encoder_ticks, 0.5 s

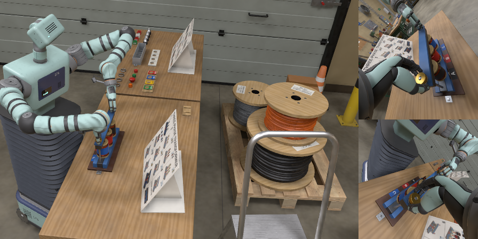R joints 89 48 -64 66 -95 119 50, 534 -147 997, 0 1 -100, -64 76 1, 33, tips 13 16 105, 20 62 105, 5 62 105. L joints 113 72 -95 135 85 -57 76, 420 96 997, -1 0 -100, -79 61 1, 33, tips 14 -17 105, 20 -63 106, 5 -62 105. Torso joints 215. Base. Camera 1469 -1170 2085, -37 73 -58, 87 49 6
3064,2597,1319,2799,963,3407,2613,33,13,16,105,20,62,105,5,62,105,3329,2873,965,3583,3010,1400,2914,33,14,-17,105,20,-63,106,5,-62,105,215,0,0,2048

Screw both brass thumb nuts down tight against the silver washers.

3284,2445,922,2622,846,3736,1750,33,13,16,105,20,62,105,5,62,105,3525,2647,840,3562,3204,1000,3794,34,12,-17,105,21,-63,106,5,-62,105,214,0,0,2048
